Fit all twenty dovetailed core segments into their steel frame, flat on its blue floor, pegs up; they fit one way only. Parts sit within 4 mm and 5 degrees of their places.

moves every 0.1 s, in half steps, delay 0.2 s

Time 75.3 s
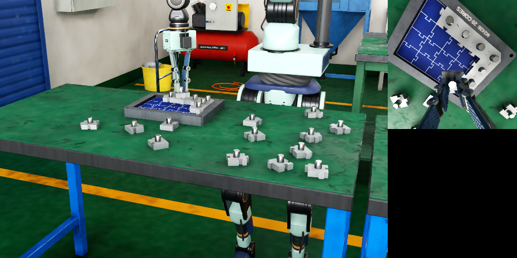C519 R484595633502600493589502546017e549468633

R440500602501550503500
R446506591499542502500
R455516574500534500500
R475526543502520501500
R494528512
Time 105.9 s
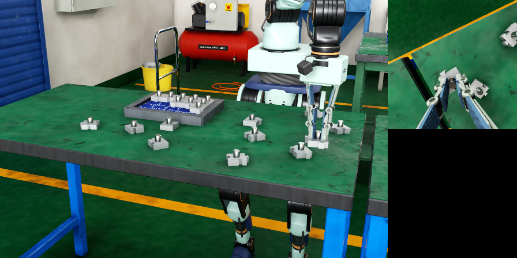C519 R571595517500600499414500552017e583501602

hold
B499495500
B498488500
B497480500
B496474500
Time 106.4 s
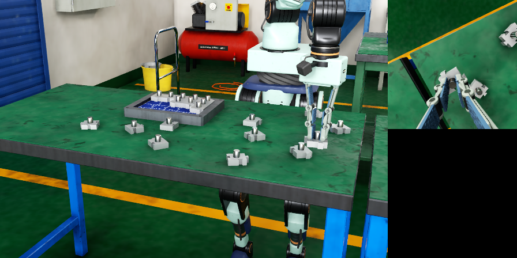C519 R571595518500600500414500552017e583502602

B495471500
B495471500
B496473500
B497478500
B497484500
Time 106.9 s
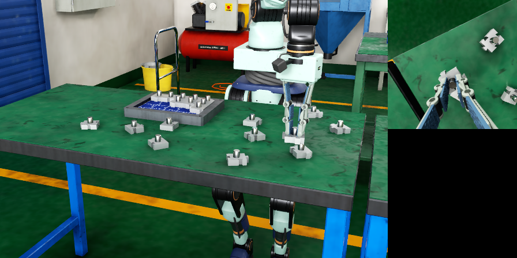C519 R558595526500600500415500552017e571502609

hold
hold
hold
hold
hold
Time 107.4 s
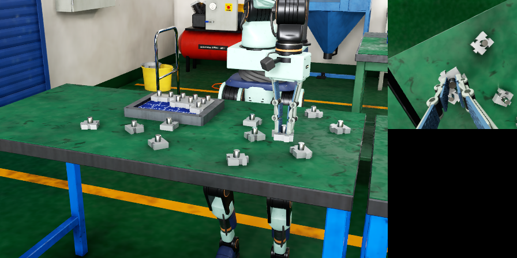C519 R553595529500600500414500552017e565502613

hold
hold
R487494520
R473492543
R457492570499502502500
R444494590499504502500
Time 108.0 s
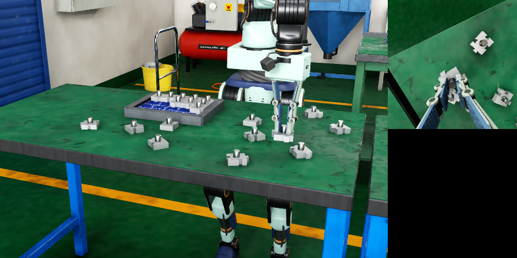C519 R552595530500600500415500552017e565499614

R438496601499504502500
R437498605501504503500
R438500603503504504500
R438498603503504504500
R438498603501504503500
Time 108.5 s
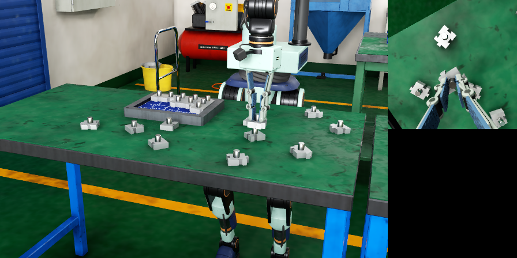C519 R537594554499600497416501554017e562478627

R435498604501506503500
R436498602501506503500
R438498601501504503500
R438500603501504503500
R438500603501504503500e477474540
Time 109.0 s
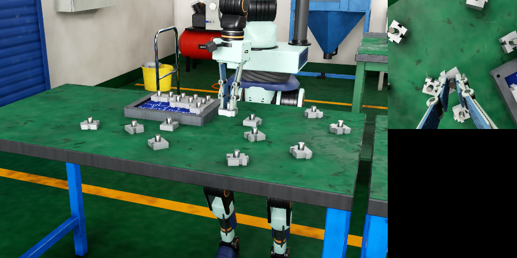C519 R520594582496600496419499558017e556465641

R438498601501504503500e477478540
R438498603501504503500e472480542
R436498602501504503500
R438500598501504503500
R444508590501504503500
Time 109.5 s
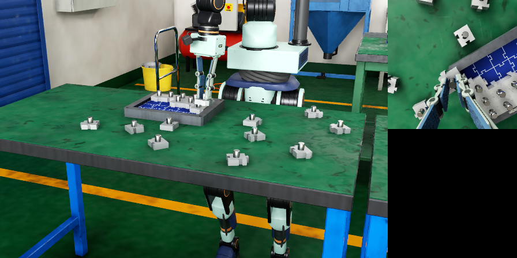C519 R502594611493600496421497561017e548457653

R453518577
R475524543
R493528514
R501522498
R502510496500502500500
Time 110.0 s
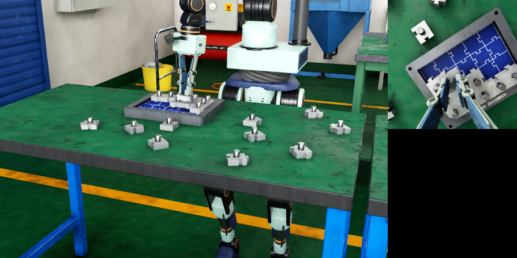C519 R489598632492600495422497563017e538456660

R500502500
hold
hold
hold
hold
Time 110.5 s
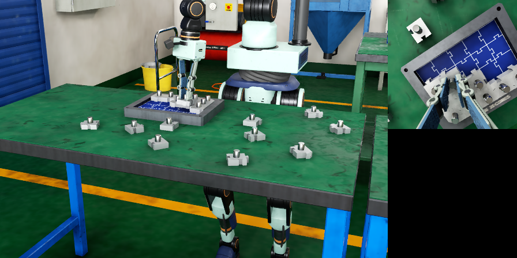C519 R489601632492600496423496564017e536457657

R501500498500498500500
R499504497
R498506499
R502504501
R507500504
R507502504503500499500
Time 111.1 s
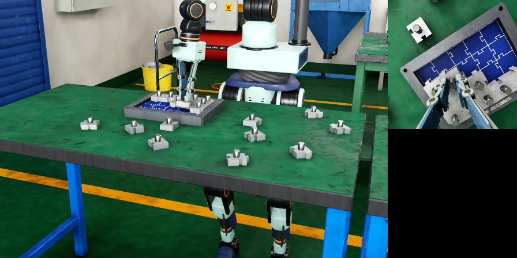C519 R489602632492600496422496563017e536458657

R502506501505500494500
R500510500506500488500
R500512500504500488500
R502512501504500493500
R502510501
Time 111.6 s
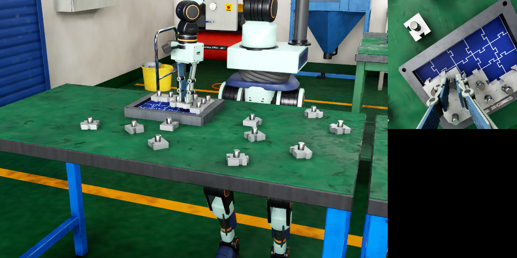C519 R489604632497600499422499563017e534459655

R502510501502500496500
R504508502
R504506502
R504504502
hold
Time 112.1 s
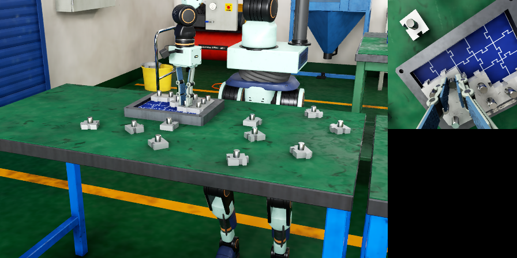C519 R489607632500600500422500563017e530462653

hold
R500498500500500500500
hold
hold
hold
R500500500500500500511
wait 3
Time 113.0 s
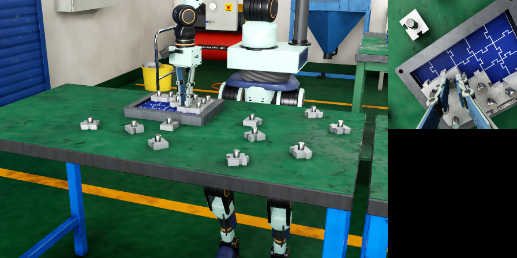C519 R489607632500600500422500563020e530462652

R500494500
R502474501
R515460492500496500509
R546464468500486500500
R576476445503480499500
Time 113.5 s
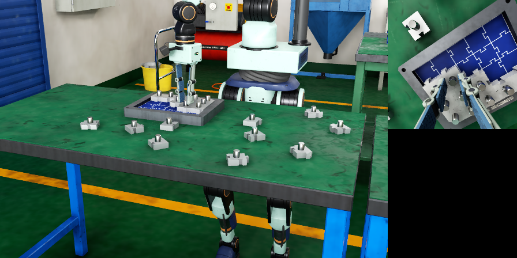C519 R489603632500600500422500563028e532461654

R594490436502476501500
R602498438500472500500
R607500450500472500500
R613500455498470499500
R615498465498468499500
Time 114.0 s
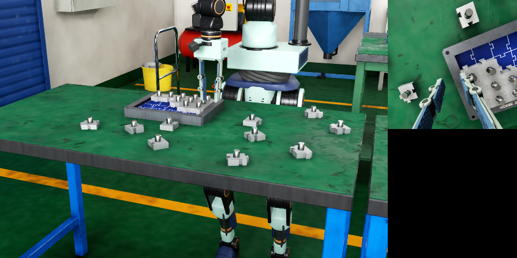C519 R512599617499600500411499545037e545457655

R617498475499468497500
R620500486501468498500
R620500495501466498500
R621500506499466497500
R620500517498468499500
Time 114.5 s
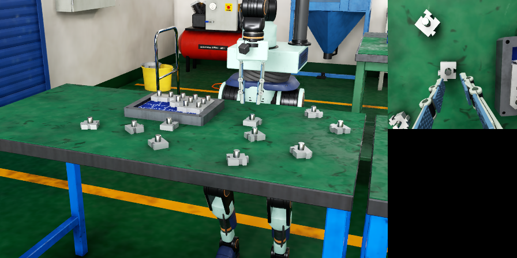C519 R545599610499600500401499515037e558455656

R618500525498468499500
R615500535501468498500
R610500544501472498500
R605502550501474498500
R596506550499476497500e536498521
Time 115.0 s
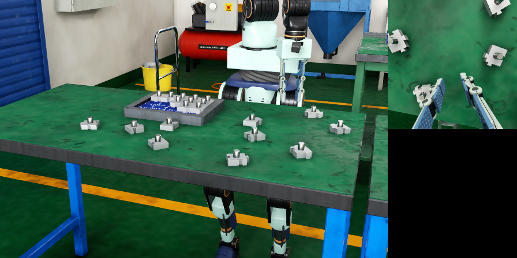C519 R577599617499600500401499485037e569453661

R578514545501480498500
R548526529501486498500
R520530513501492498500
R506518505
hold
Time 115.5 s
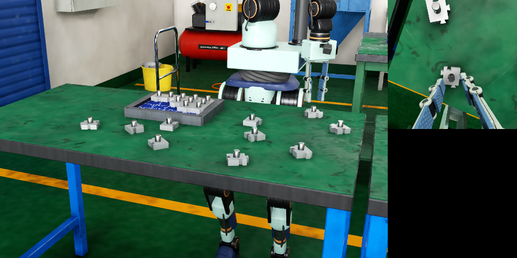C519 R597603628499600499406499467037e580454665

hold
hold
R498512499
R498524499501500498491
R498530499
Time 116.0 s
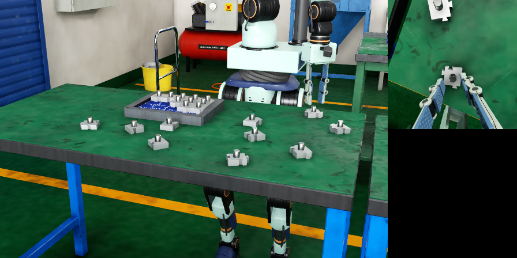C519 R597604628500600499406500466037e580455663

R498530499500500500500
R500522500
R500514500
hold
R500506500500500500490
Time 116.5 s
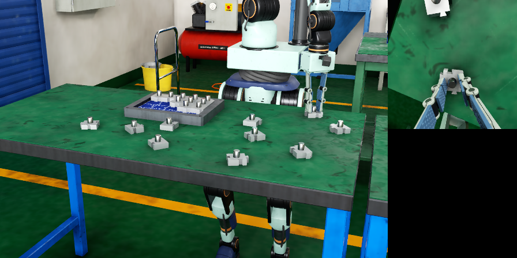C519 R597611628500600500406500466028e583459656

R500506500500500500490
R500506500500500500490
R500504500500500500481
hold
hold
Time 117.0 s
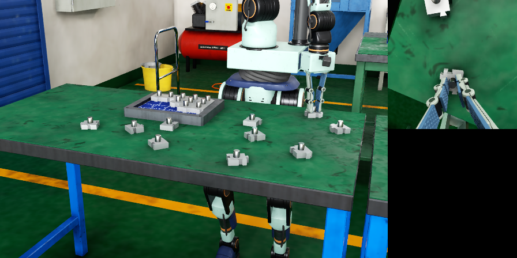C519 R597611628500600500406500466018e584459656

hold
hold
hold
hold
R498478499498502499500
R493450496498508499500
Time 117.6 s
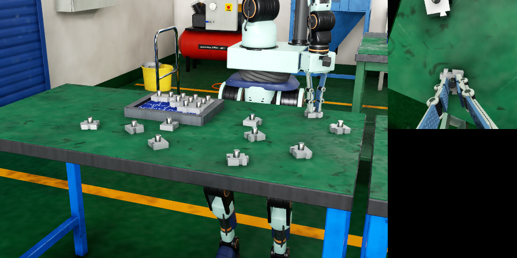C519 R597611628500600500406500466017e584459656

R471428483500518500500
R444420464501530498500
R415442451499538497500
R395472446498542499500
R388492451498544499500
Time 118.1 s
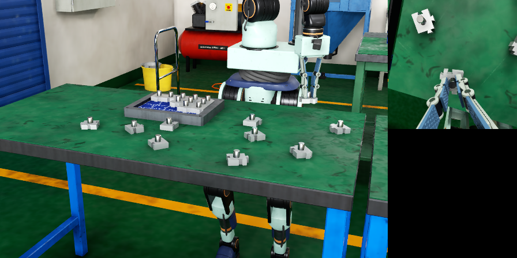C519 R588596622502600499401501483017e575452666

R382498459497546501500
R378498470497548501500
R376498478497548501500
R375500489497550501500
R375500498497552501500
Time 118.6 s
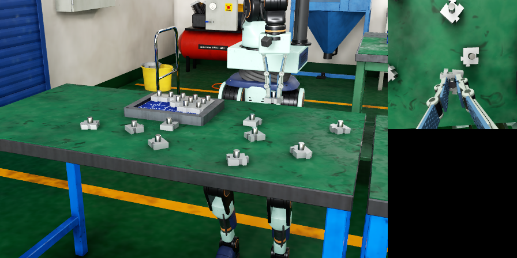C519 R556594611502600497404503526017e564452663

R376498510497550501500
R375498519496550503500e472506490
R377498528496552503500
R383500538497550501500
R385500548497550501500
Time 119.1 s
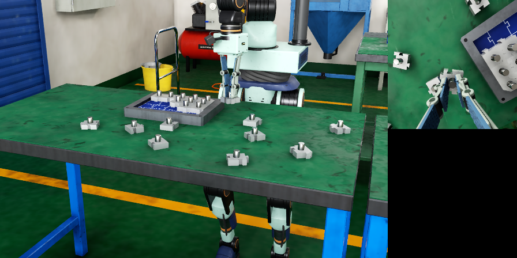C519 R522594613500600494427505569017e554453659

R389498557498548504500
R393498566498548504500
R399498576499546502500
R407500583499542502500
R415500589498540504500
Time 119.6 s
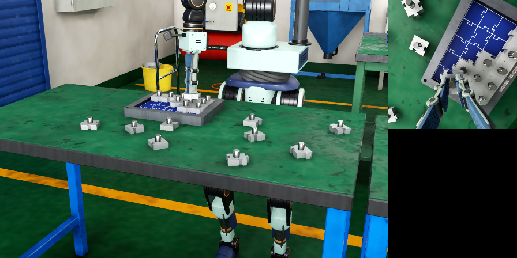C519 R491594628496600492467506594017e543455659

R427506588500536504500
R444514577501530503500
R471524543502516501500
R491530513502506501500
R500522500
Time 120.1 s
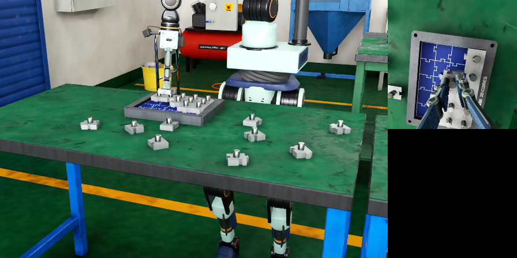C519 R472597651492599493499507600017e531457662

R503512499
hold
hold
hold
R500498500
R500500500498500499500
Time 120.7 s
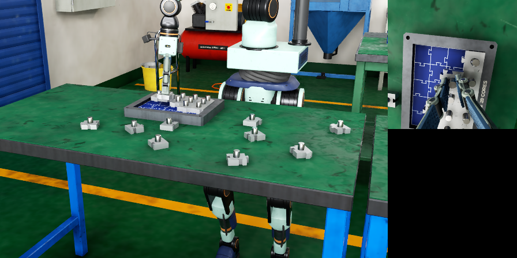C519 R471602651492599494500506600017e527459660

R500502500
R499504502
R502504501
R506502501
R508504502502500496500
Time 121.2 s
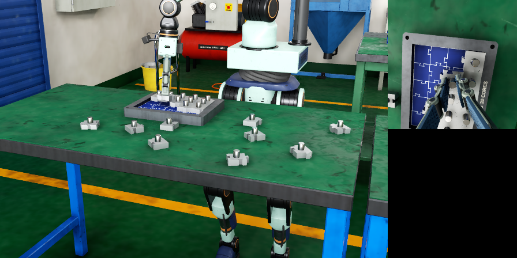C519 R471602651492599493500507600017e525460660

R503506499505500494500
R501508498507500490500e495520466
R501510498507500490500
R501510498506500492500
R501510498505500496500
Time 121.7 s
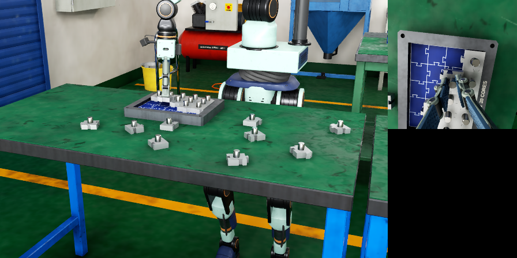C519 R471604651497600497500503600017e525462656

R503510499502500496500
R503508499
R503506499
hold
hold
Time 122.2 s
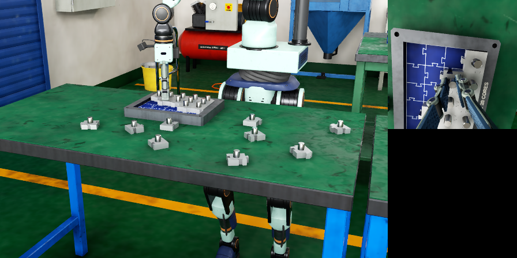C519 R471607651501600500500500600017e523466652

R500498500500500500500
hold
hold
hold
R500500500500500500510
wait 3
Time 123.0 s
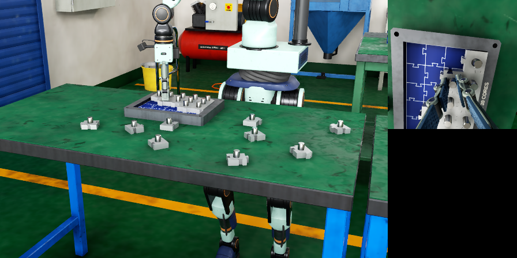C519 R471607651501600500500500600019e522466652

R500496500
R502480501
R510462494498496499510
R537462472500482500500
R564472450500468500500
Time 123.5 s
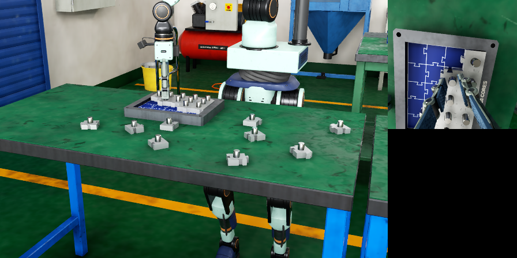C519 R471604651501600500500500600027e524465652

R582488434500458500500
R588496431500452500500
R591500433500448500500
R593500434500446500500
R596500437501446498500
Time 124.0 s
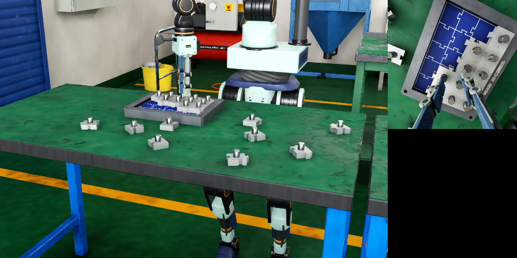C519 R491599636500600500464500593037e537458655

R597500440501444498500
R598500441498444499500
R598498445498446499500
R601498449498448499500
R602502452498452499500
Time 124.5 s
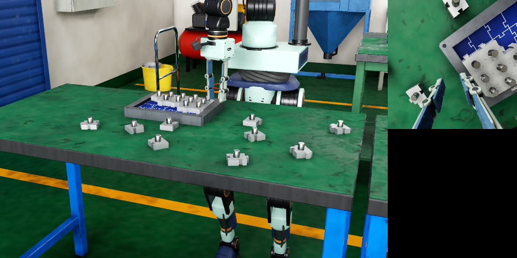C519 R517599619500600500422500563037e549456655

R593508456501458498500
R578514464501466498500e532510478
R548524478498478499500
R523528491498486499500
R506518497
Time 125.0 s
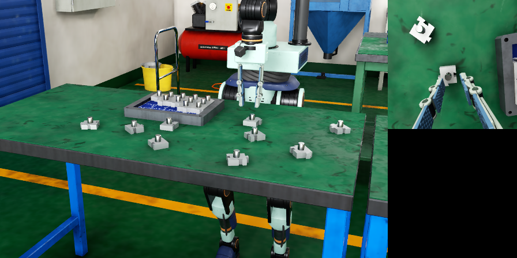C519 R542601607500600500404500527037e559457652

hold
hold
R499502502
R497512501
R497522501500500500490
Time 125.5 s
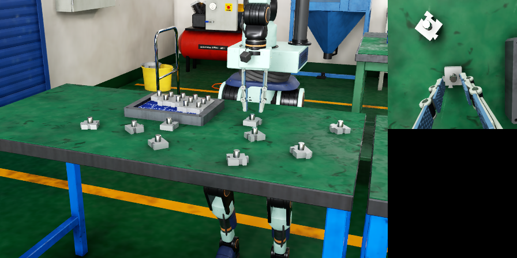C519 R543604606500600500403500523037e560459649

R498528499
R498530499
R500522500
R500514500
hold
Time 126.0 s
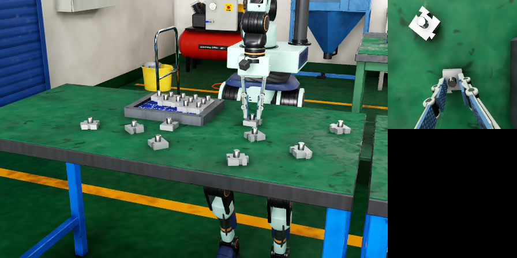C519 R543611607500600500403500523027e558462644

hold
R500504500500500500490
R500504500500500500490
R500504500500500500490
R500504500500500500482
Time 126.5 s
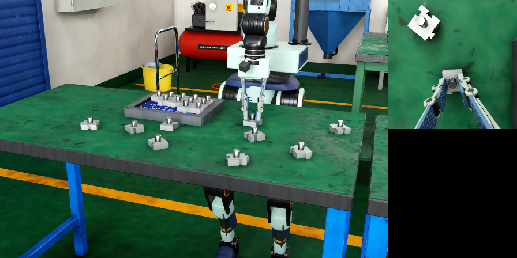C519 R543611606500600500403500523022e558463643

hold
hold
hold
hold
R500480500498502499500
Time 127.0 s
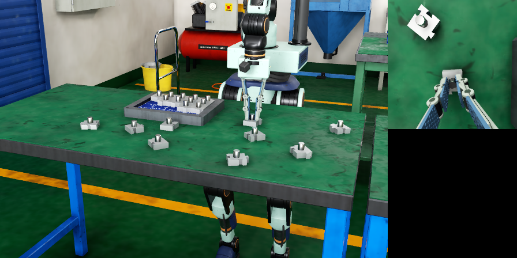C519 R543611607500600500403500523017e558463643

R495454502498508499500
R472430515498520499500
R446422526500532500500
R419440539498542499500
R401470548498548499500
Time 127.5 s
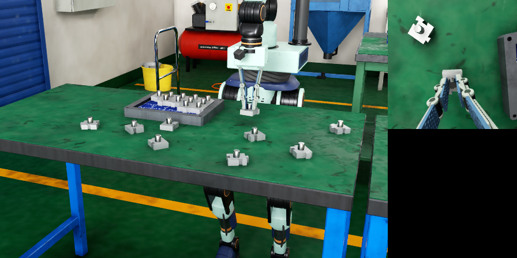C519 R539601609500600499406501534017e558458651

R394488553499552502500
R394496553499552502500
R394500556499554502500
R393500559498556504500
R395498558498554504500
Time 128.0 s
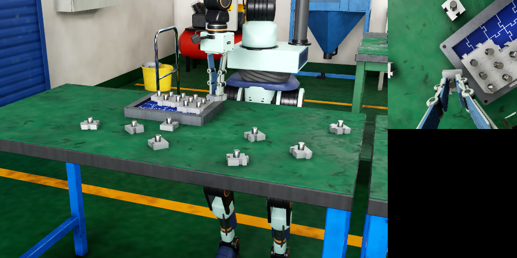C519 R511594622500600497432502573017e550453660

R399498560498554504500e467512490
R399500565498554504500
R401500565500552504500
R401498568501550503500
R405500566501546503500
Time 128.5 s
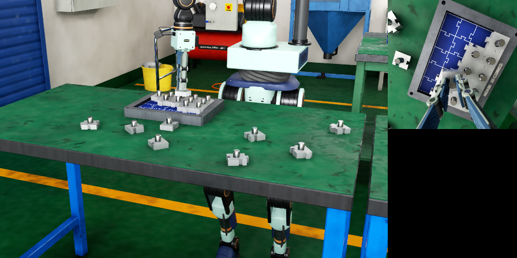C519 R483595639496600496477503597017e539456659

R414508561500538504500
R429516551500530504500
R461524527499518502500
R487528507
R500520500
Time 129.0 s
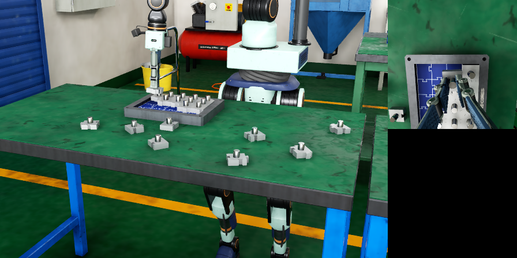C519 R460597655493600498514503599017e525462656

R503510499
hold
hold
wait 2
R500500500502502501500
R500502500
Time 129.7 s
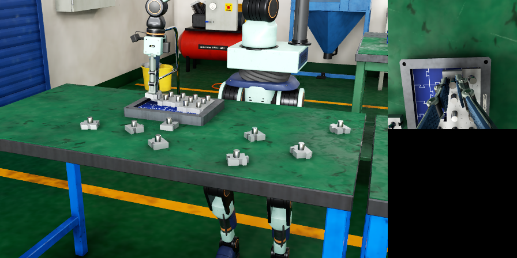C519 R460602655493600498515503599017e521464655

R500504500
R502504501
R505502503
R507502504501500498500
R502506501501500494500
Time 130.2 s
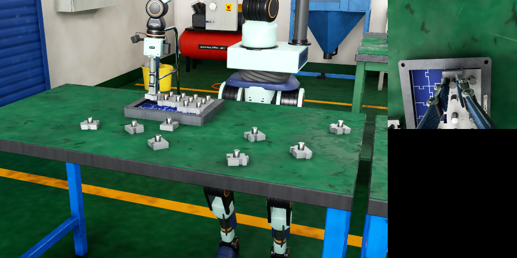C519 R460603655492600499516502599017e521465654

R500508500501500489500
R500512500503500490500
R500510500502500492500
R502510501
R502510501
